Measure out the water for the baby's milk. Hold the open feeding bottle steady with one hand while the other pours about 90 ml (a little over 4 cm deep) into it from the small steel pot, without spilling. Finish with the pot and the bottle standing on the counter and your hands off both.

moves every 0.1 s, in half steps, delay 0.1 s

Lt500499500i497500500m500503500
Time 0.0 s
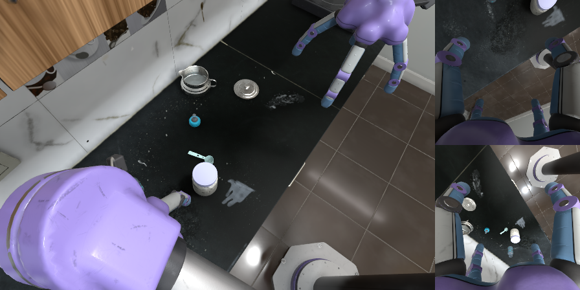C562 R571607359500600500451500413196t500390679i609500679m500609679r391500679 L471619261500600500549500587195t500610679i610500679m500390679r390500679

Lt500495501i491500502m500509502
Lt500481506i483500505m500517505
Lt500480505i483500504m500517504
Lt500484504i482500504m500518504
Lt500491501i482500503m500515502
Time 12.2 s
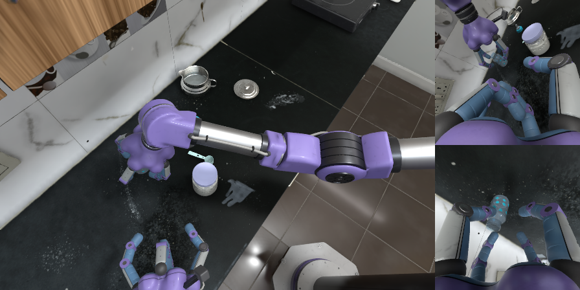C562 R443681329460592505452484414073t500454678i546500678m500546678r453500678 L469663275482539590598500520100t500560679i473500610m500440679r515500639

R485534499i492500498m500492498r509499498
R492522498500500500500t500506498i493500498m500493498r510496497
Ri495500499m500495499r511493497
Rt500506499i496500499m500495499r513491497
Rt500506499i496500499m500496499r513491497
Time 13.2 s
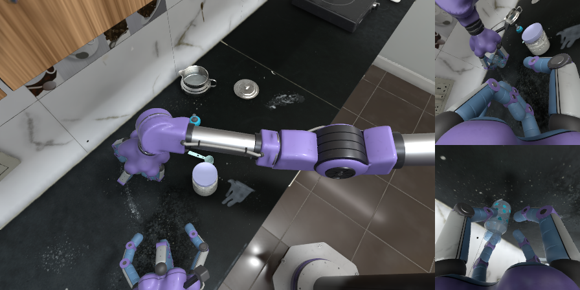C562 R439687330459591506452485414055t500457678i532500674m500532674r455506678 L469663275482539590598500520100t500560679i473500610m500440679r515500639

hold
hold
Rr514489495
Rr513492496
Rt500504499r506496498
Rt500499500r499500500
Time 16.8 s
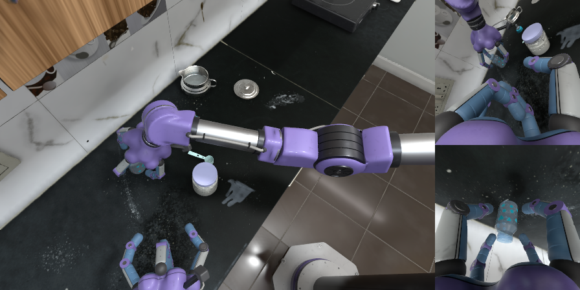C562 R440684336455589507441476423090t500446679i555500679m500555679r445500679 L469663275482539590598500520100t500560679i473500610m500440679r515500639

R479534505t500505500i496500500m500496500r505500500
R473552504t500505500i496500500m500496500r505500500
R480536503t500505500i496500500m500496500r505500500
R490518502t500505500i496500500m500496500r505500500
Rt500505500i496500500m500496500r505500500
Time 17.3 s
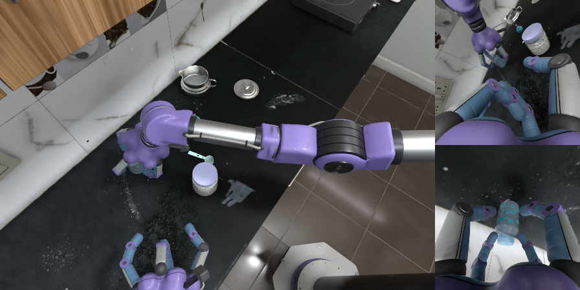C562 R437688336455589506441475423075t500454679i549500678m500549678r453500679 L469663275482539590598500520100t500560679i473500610m500440679r515500639

Rt500505500i496500500m500496500r505500500
Rt500505500i496500500m500496500r505500500
Rt500505500i496500500m500496500r505500500
Rt500505500i496500500m500496500r505500500
Rt500505500i496500500m500496500r505500500
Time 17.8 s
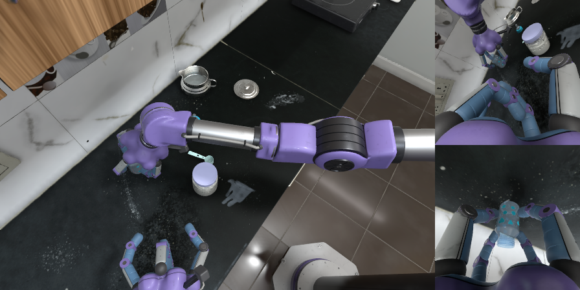C562 R437689336455589506441475423061t500462679i543500678m500543678r460500679 L469663275482539590598500520100t500560679i473500610m500440679r515500639

Rt500505500i496500500m500496500r505500500
Rt500505500i496500500m500496500r505500500
Rt500501499i499500500m500499500r502500499
Rt500504498i494500498m500494498r507500497
Rt500508496i488500495m500488495r512500494
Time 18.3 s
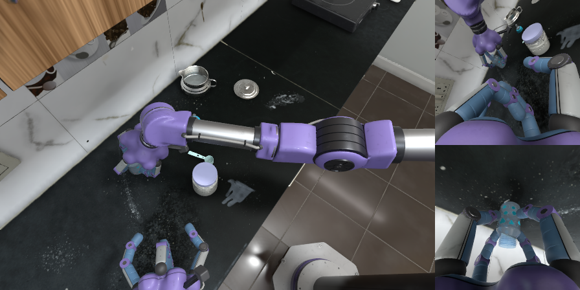C562 R437689336455589506441475423053t500467679i540500679m500540679r464500680 L469663275482539590598500520100t500560679i473500610m500440679r515500639

Rt500511495i485500494m500485494r515500493
Rr514500494
Rt500509496r513500495
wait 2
R499490502
R500478500
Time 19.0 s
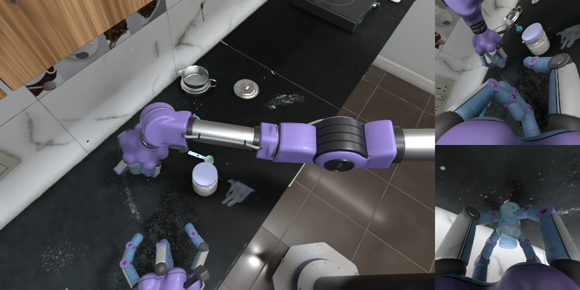C562 R437689336455589506441475423050t500468678i538500678m500538678r466500678 L469663275482539590598500520100t500560679i473500610m500440679r515500639

R513466484500500496500
R531464462498500490500
R543474441498500486500
R554492433497500483500
R559504429498500481500
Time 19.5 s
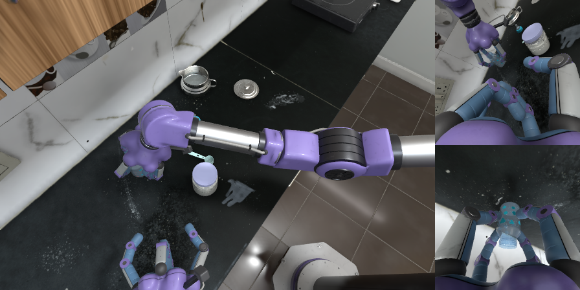C562 R442682329460591506440478423050t500468678i538500678m500538678r466500678 L469663275482539590598500520100t500560679i473500610m500440679r515500639

R559508429498500481500
R556510430497500483500
R553510435497500485500
R542508452497500487500
R527506469498498490500
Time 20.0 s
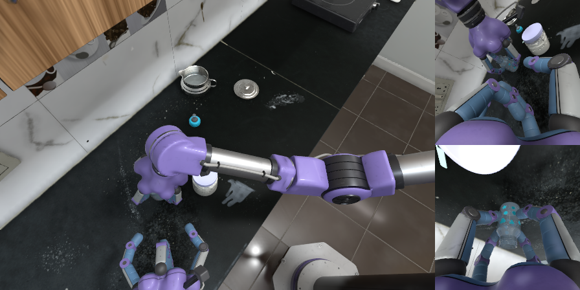C562 R458683312473596505437486424050t500468678i538500678m501538678r466500678 L469663275482539590598500520100t500560679i473500610m500440679r515500639

R514504485
hold
hold
R498500499498500499500
hold
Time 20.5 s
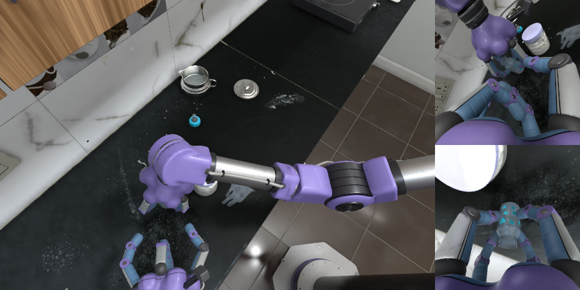C562 R462684307476597504437488423050t500468678i538500678m501538678r466500678 L469663275482539590598500520100t500560679i473500610m500440679r515500639

hold
R502502501501500503500i485500494m499487495r512501496
R502504501501500507500
R503510499499500515500
R504514500500500522500
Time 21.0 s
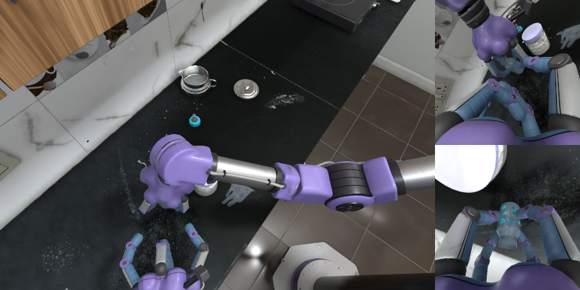C562 R462684307474597504437486423050t500468678i538500678m500538678r466500678 L469663275482539590598500520100t500560679i473500610m500440679r515500639

R504518500500500522500
R503518499500500518500
R502516501501500512500
R502514501
hold
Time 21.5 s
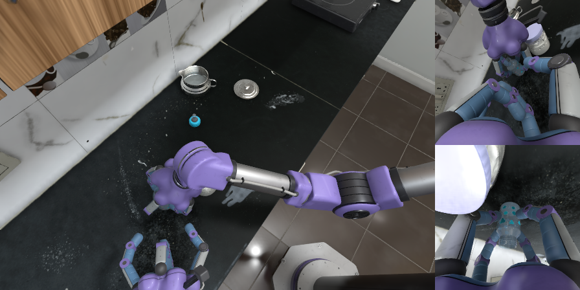C562 R462688307459591503440476424050t500468678i538500678m500538678r466500678 L469663275482539590598500520100t500560679i473500610m500440679r515500639

hold
hold
Rt500505498i492500497m500492498r507500498
Rt500501500i499500500m500499500r501500500
Rt500498500i502500500m500502500r498500500
Rt500496500i504500500m500504500r496500500
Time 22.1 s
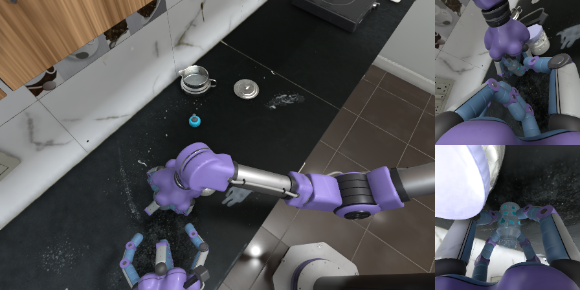C562 R462689307458591503440475424052t500468679i539500679m500539678r465500679 L469663275482539590598500520100t500560679i473500610m500440679r515500639

Rt500488500i509500500m500509500r490500500
Rt500476500i521500500m500521500r479500500
Rt500469500i530500500m500530500r470500500
Rt500465500i536500500m500536500r464500500
Rt500468499m500526500r472500500
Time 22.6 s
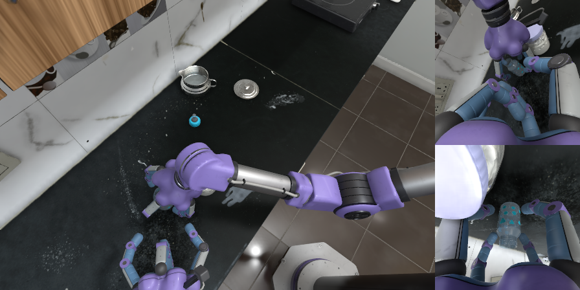C562 R462689307459591503440476424097t500443679i559500679m500559679r445500679 L469663275482539590598500520100t500560679i473500610m500440679r515500639

Rt500475498i513500500m500513500
Rt500485498
hold
Rt500498500
Rt500502501r499500500
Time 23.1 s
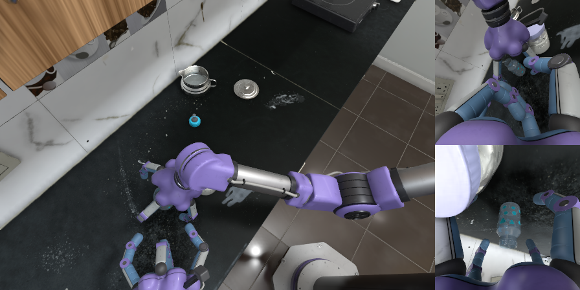C562 R462689307459591503440476423158t500406677i584500679m500584679r417500679 L469663275482539590598500520100t500560679i473500610m500440679r515500639

R503494499t500504501
R510480498t500506501
R520456497t500506500 L500504504
R531430496t500505500 L498514513
R537418507500502500500t500504501 L495530527
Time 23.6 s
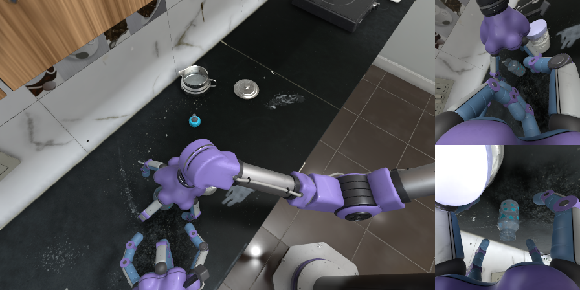C562 R466683307458591503441475424151t500413678i584500679m500584679r417500679 L469664276482539590598500520100t500560679i473500610m500440679r515500639

R534420531501506498500 L493550541
R525436560499510497500 L490564551500500500500
R515456584499512497500 L490566555
R511472602500514496500 L491558549
R510482608500514496500 L495542536
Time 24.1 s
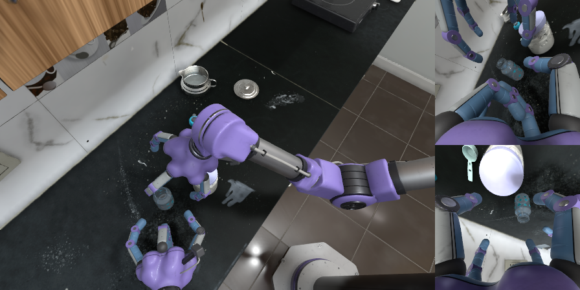C562 R472666321459591507435476428148t500416679i584500679m500584679r417500679 L467678288483539590598500519100t500560679i473500610m500440679r515500639

R510492608500512496500 L496524521
R513500607502512496500 L498512508
R515504607505510496500 L499504502
R519508604505510496500
R519510604505508496500
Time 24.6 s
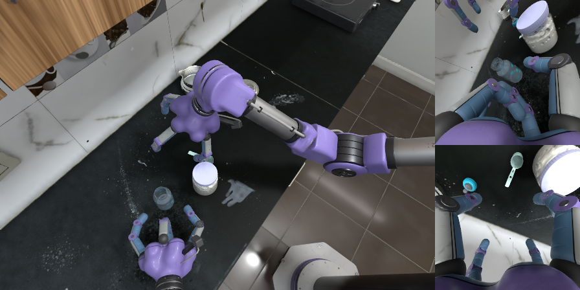C562 R475665350464592512426480435148t500416679i584500679m500584679r417500679 L466683292482539590598500519100t500560679i473500610m500440679r515500639

R521514605505508496500
R523514604502508496500
R526514603502508496500
R526514603502508496500
R527514601502508496500
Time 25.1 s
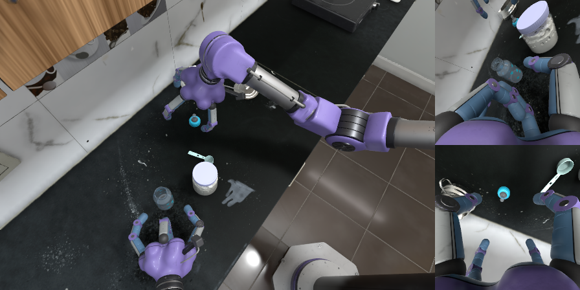C562 R481669378469594517421484441148t500416679i584500679m500584679r417500679 L466683292482539590598500519100t500560679i473500610m500440679r515500639

R529516602502510496500
R529516602502510496500
R530514600502508496500
R531514599501508498500
R526512585503508499500
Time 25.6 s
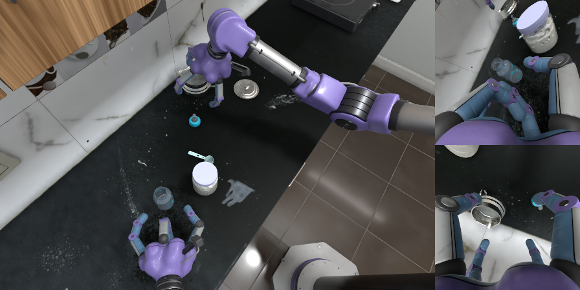C562 R489673406474595519416488447148t500416679i584500679m500584679r417500679 L466683292482539590598500519100t500560679i473500610m500440679r515500639

R518508561503506499500
R511506535
hold
hold
hold
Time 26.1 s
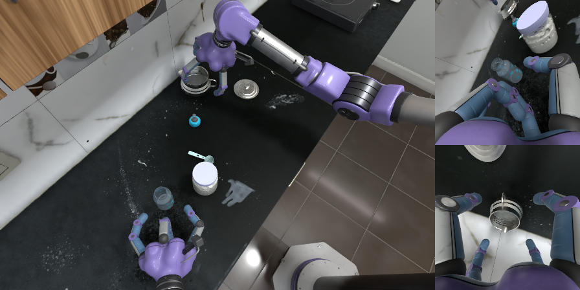C562 R492675418475595521414489450148t500416679i584500679m500584679r417500679 L466683292482539590598500519100t500560679i473500610m500440679r515500639

hold
R490508506499504502500t500504500i496500500m500496500r504500500 L498504508r506500491
R480518512499506502500t500511500i489500500m500489500r511500500 L497510514
R469534522497510501500m500489500r511500500 L494520526
R463546528496512503500t500498500i499500500m500498500r502500500 L493526537
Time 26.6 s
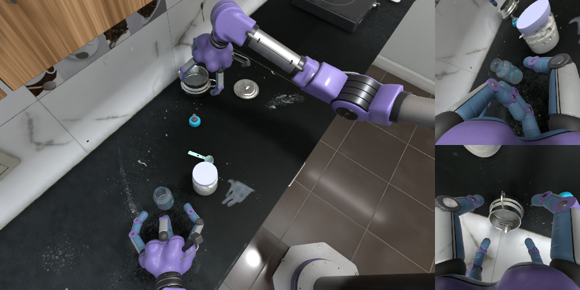C562 R489678419475595521413488453134t500424679i577500679m500577679r423500679 L465684294482539590598500519100t500560679i473500610m500440679r515500640

R468554524t500504499i490500499m500490499r510500499 L491528545
R478556518t500499500i497500500m500497500r502500500 L492524543
R485546512t500502500 L493518532499498502500
R489532508t500502500 L496514521
R495516504502502501500i501500500 L497506510
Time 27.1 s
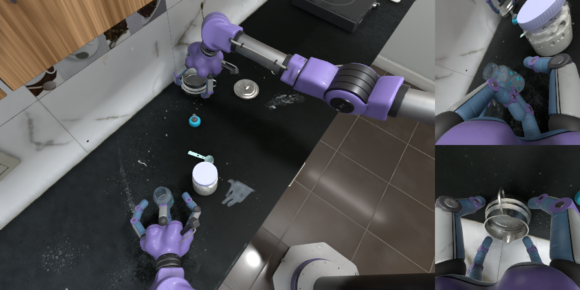C562 R483691424475595520411486457126t500425679i571500679m500571679r429500679 L463691304482539590598500520100t500560679i473500610m500440679r515500640

hold
hold
R500500500
Rt500505500i495500500m500495500r505500500
R497504501
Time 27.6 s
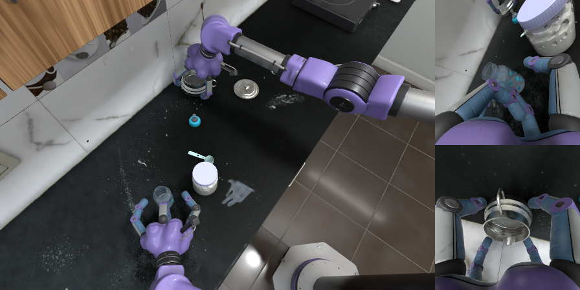C562 R482692425475595521411486457124t500428679i572500679m500571679r429500679 L463691304482539590598501520100t500560679i473500610m500440679r515500640

R496506503t500505500i495500500m500495500r505500500
R497504501t500505500i495500500m500495500r505500500
Rt500505500i500500499m500495500r505500500
Rt500501500m500495500r505500500
Rt500499500i501500500m500495500r505500500
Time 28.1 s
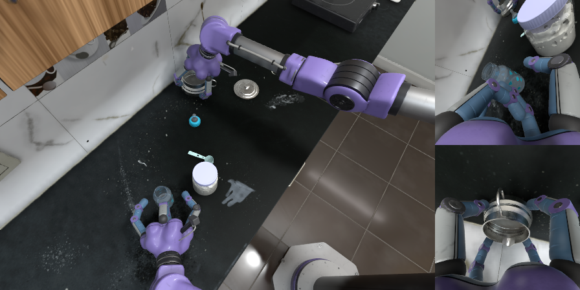C562 R482693425475595521411486457109t500435679i568500679m500563679r437500679 L463691304482539590598501520100t500560679i473500610m500440679r515500640

Rm500495500r506500500 Lt500489501m500507501
Rm500494500r501500500 Lt500495504m500505502
Rm500494500 Lt500495504m500505502
Rt500504500i495500500m500495499r506500499 Lt500492502m500505502
Rt500512498i483500498m500484496r519500496 Lt500487499m500505501
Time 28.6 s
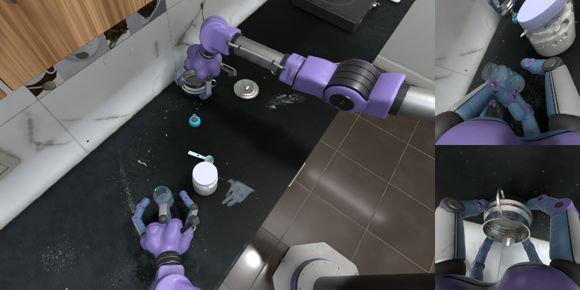C562 R482693425475595521411486457104t500434679i568500679m500557680r438500679 L463691304481539590598501520087t500553683i473500610m500446681r515500640

Rt500520496i472500494m500473491r530500492 Lt500486498m500505501
Rt500522495i468500492m500469489r532500490 Lt500486498m500505501
Lt500487498m500505501
Rm499470490r531501490 Lt500490498m500505501
Lm500505501
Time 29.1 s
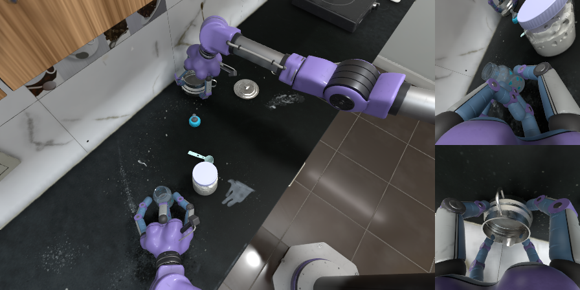C562 R482693425476595521411486457099t500437679i566500679m501555678r441499679 L463691304482539590598501520058t500530680i473500610m500453683r515500640

Lt500498499m500505501
Lm500506500
Lt500496497m500506500
Lm500506500
Lm500507500
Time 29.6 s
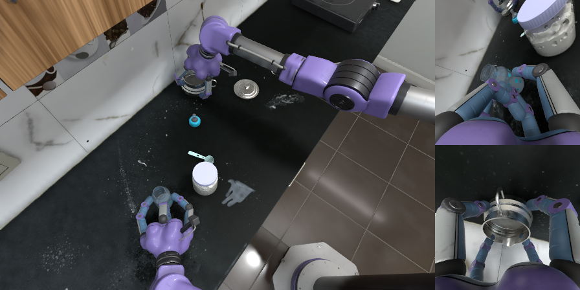C562 R482693425476595521411486457099t500437679i566500679m501555678r441500679 L463691304481539590598501520050t500527678i473500610m500457684r515500640

Lt500496497m500508499
Lt500495497
Lt500494497
hold
R502496501
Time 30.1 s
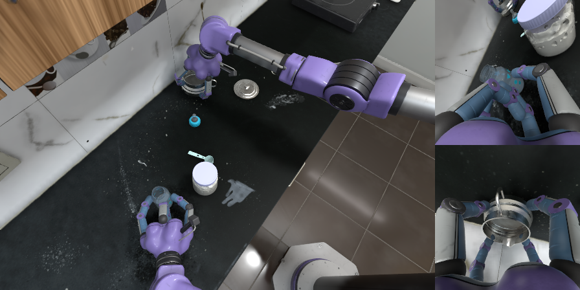C562 R482693425476595521411486457099t500437679i566500679m501555678r441500679 L463691304481539590598501520048t500525676i473500610m501457686r515500640

R502488501
R502474496500498500500
R500460487502494501500
R498458474504484497500i469502492m499472491r531502490
R494466463503476495500
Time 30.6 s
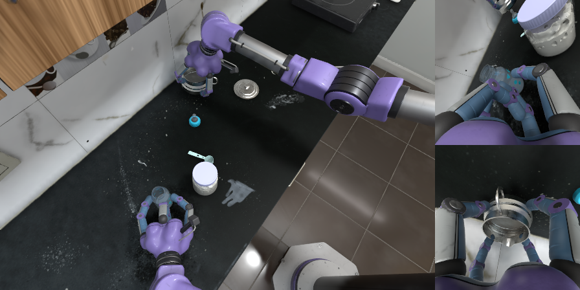C562 R483688424475595521411487456098t500437679i566500679m501555678r441499679 L463691304482539590598501520048t500525676i473500610m501457686r515500640

R487468455504472493500
R486472452504470493500
R485472454504468493500
R483474453504468493500
R481476454505468496500
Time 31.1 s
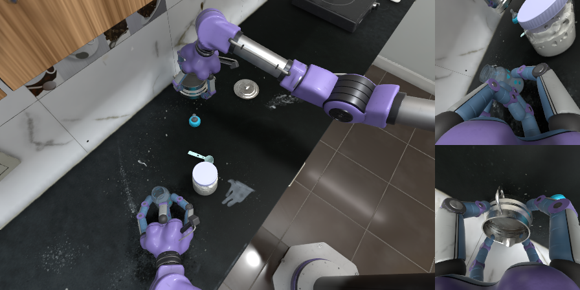C562 R480679411476595518427494432098t500438679i566500679m501555678r442499679 L463691304482539590598501520048t500525676i473500610m501457686r515500640

R479478458505468496500r531503490 L500502500
R480480460504468493500 L502504501
R477480457503468495500
R477482457503468495500
R480486456503468495500 L500502500
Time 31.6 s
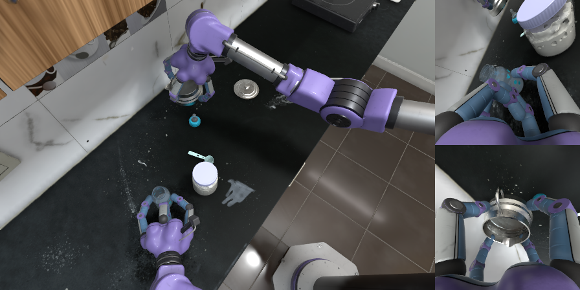C562 R475675400475596515448500414098t500438678i566500679m501555678r442499679 L463691304481539590598501520048t500525676i473500610m502457686r515500640

R479488453503468495500
R482490452504468493500
R482492451502468492500
R483494449502470492500
R482496448501470494500i468503492m498472492r531504490
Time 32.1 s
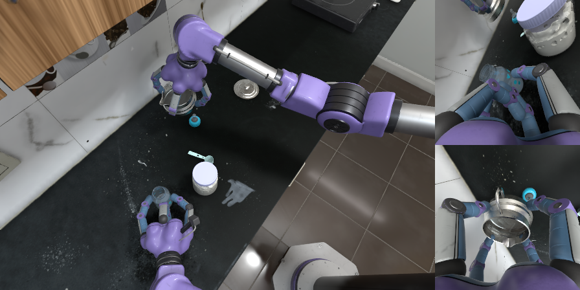C562 R469672386478597510479505402098t500438678i566500679m501555678r442499679 L463691305481539590598501520048t500525676i473500610m502457686r515500640

R484496447503468495500
R484494447503468495500
R485496445502468492500
R483498444502468492500
R486500444501468494500
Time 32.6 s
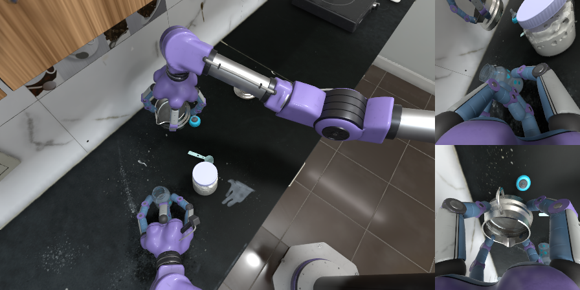C562 R465672372482598506509508401098t500439678i566501679m500556678r441500679 L463691304481539590598501520048t500525676i473500610m502457686r515500640

R484498443503470495500
R484498443503470495500
R485498441503468495500
R489500443503468495500
R488498440503468495500
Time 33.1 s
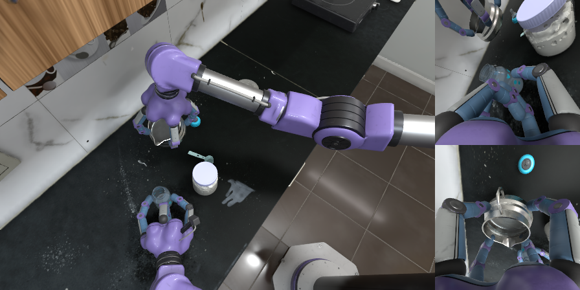C562 R462672356486599504538509408098t500439678i566501679m500556678r441500679 L463691305481539590598501520048t500525676i473500610m502457686r515500640

R487498437503468495500r531505490
R489498438505470494500
R491500439505470496500
R491498444505474496500
R494498450506480496500
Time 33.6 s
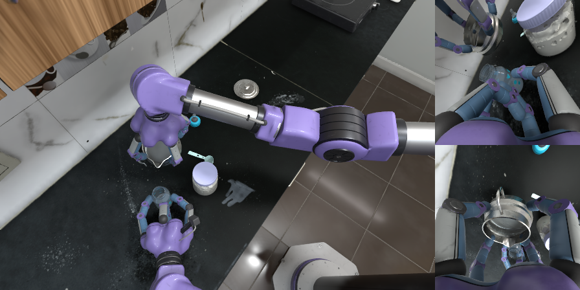C562 R459672340489599504564510423098t500439678i566501679m501556678r441501679 L463691304481539590598501520048t500525676i473500610m503457686r515500640

R497498453507488499500
R501500458509494500500
R501498467509498500500
R503498477
R501498489
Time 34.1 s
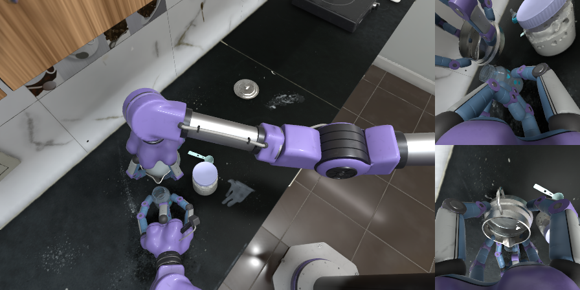C562 R459672329490599510570515430098t500439678i566501679m501556679r441501679 L463691304481539590598501520048t500525676i473500610m503457686r515500640

hold
R500498500500500500500
hold
hold
hold
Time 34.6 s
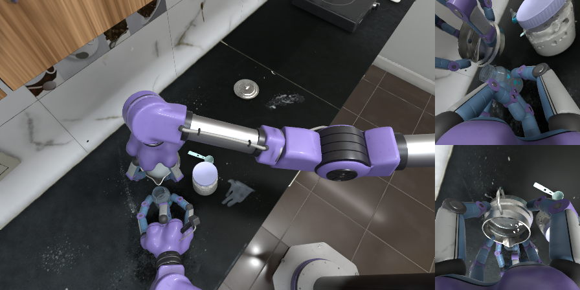C562 R459672328490599511570515430098t500439678i566501679m501556679r441501679 L463692304481539590598501520048t500525676i473500610m503457686r515500640

hold
hold
hold
hold
Rt500517496r531506490
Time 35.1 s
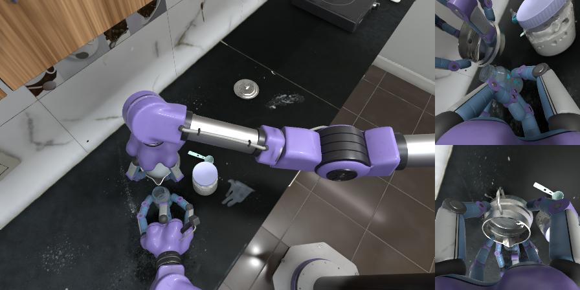C562 R459672328490599511570515430098t500439678i566502679m501556679r441501679 L463691304481539590598501520048t500525676i473500610m503457686r515500640

hold
hold
hold
hold
hold
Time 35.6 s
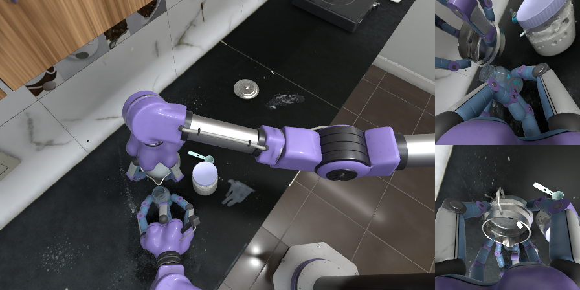C562 R459672328490599511570515430098t500439678i566501679m501556679r441501679 L463691304481539590598501520048t500525676i473500610m503457686r515500640

hold
R499494493506500501500
R498488486512500504500
R499486479512500506500
R500488482511500505500
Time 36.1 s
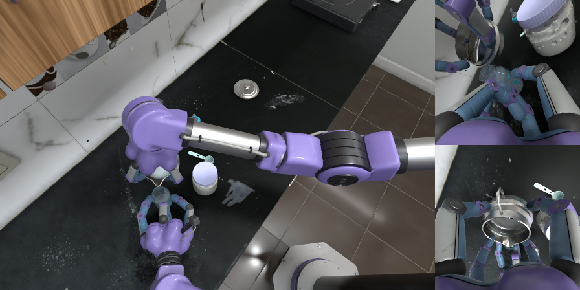C562 R459671327489598515569518430098t500439678i566501679m501556679r441501679 L463691304481539590598501520048t500525676i473500610m503457686r515500640

R501494485513500505500
R500496487516500504500
R501498489515500505500
R502496492515500505500
R503498495514502503500
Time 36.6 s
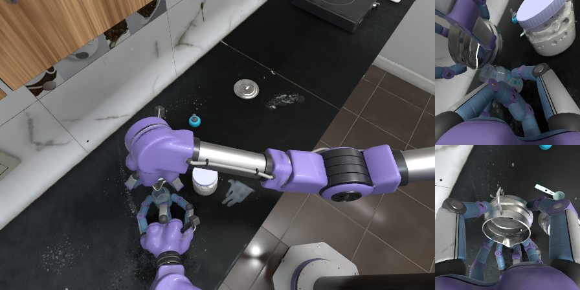C562 R459669324483595527568531434098t500439678i566502679m501556679r441501679 L463692304481539590598501520048t500525676i473500610m503457686r515500640

R500498496511500501500t500521495i467498492m499467490r534499490
R499496497509500500500
R501496498509500500500
R501496498506500501500
R500498500506500501500
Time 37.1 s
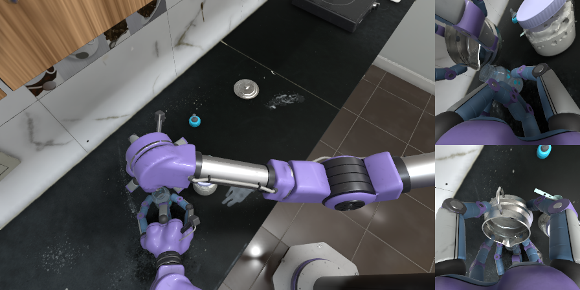C562 R459669323482591537567539437097t500439678i566501679m501556679r442500679 L463692304481539590598501520048t500525676i473500610m503457686r515500640

hold
hold
R500498500502500501500
hold
hold
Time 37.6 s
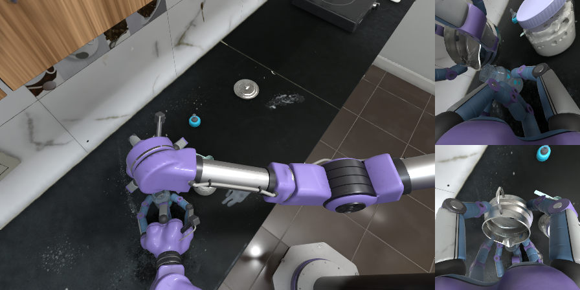C562 R459669323481590539567541438097t500439678i566501679m501556679r442500679 L463691304481539590598501520048t500525676i473500610m503457686r515500640

R500498500503500499500
hold
R501498498502500501500
R500498500502500501500
R501498498
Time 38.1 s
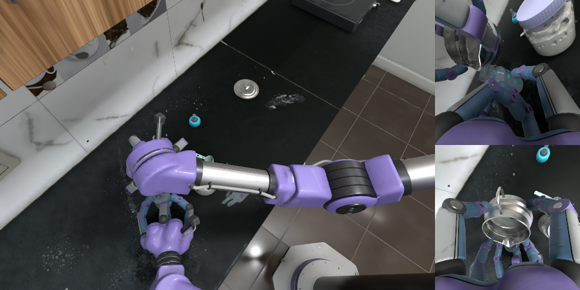C562 R459669323481589541567542439097t500439678i566501679m501556679r442500679 L463692305481539590598501520048t500525676i473500610m503457686r515500640

hold
R501498498502500501500
hold
R499498497503500499500
hold
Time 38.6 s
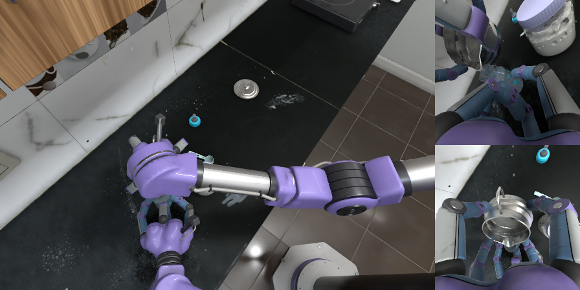C562 R459668323481589542567543439097t500439678i566501679m501556679r442500679 L463691304481539590598501520048t500525676i473500610m503457686r515500640

R500496500502500501500
R500498500502500501500
R501498498
R499498497502500501500
hold
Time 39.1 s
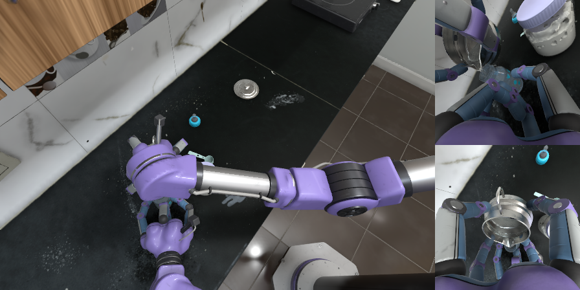C562 R459668323481588543567544440097t500439678i566501679m501556679r442500679 L463692304481539590598501520048t500525676i473500610m503457686r515500640

R501498498503500499500
hold
hold
hold
hold
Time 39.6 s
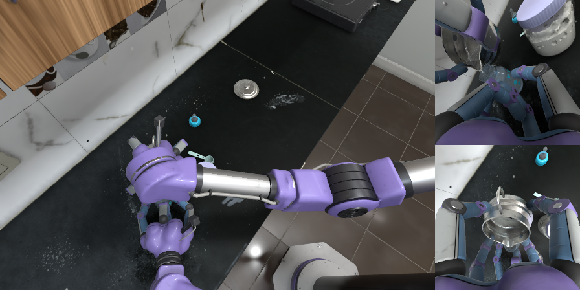C562 R459668323481587545567545441097t500439678i566501679m501556679r442500679 L463692304481539590598501520048t500525676i473500610m503457686r515500640

hold
hold
hold
hold
hold
